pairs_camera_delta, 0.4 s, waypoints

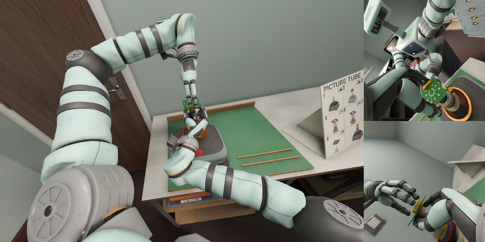R 36 -48 422, -29 -83 48, 96 -28 9, 16, tips 13 19 104, 13 58 105, 5 37 53. L 29 -77 406, 16 74 65, -9 -64 76, 65, tips 13 0 105, 20 -78 106, 5 -78 106. Base. Head 44 32. Camera 1292, -15 -74 -65

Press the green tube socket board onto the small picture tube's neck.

R: position x=+0 y=+0 z=+0 grip=-15 thumb thumb_x=+0 thumb_y=+9 thumb_z=-2 index index_x=+1 index_y=-9 index_z=-2 middle middle_x=+0 middle_y=+0 middle_z=+0 | L: position x=-1 y=-2 z=+0 rotation rx=+0.1 ry=-0.1 rz=+0.1 grip=-8 thumb thumb_x=+0 thumb_y=-3 thumb_z=-1 index index_x=+0 index_y=+4 index_z=+1 middle middle_x=+0 middle_y=+8 middle_z=+0 | head pan=-0.1 tilt=+0.0
